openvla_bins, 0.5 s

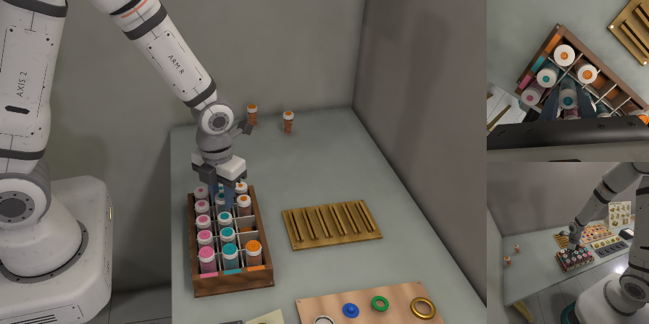R -46 82 928, 5 78 62, 80 34 -50, 30. Base. Camera 704, -5 -79 -61

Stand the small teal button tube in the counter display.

129 137 135 128 128 128 104 128 128 128
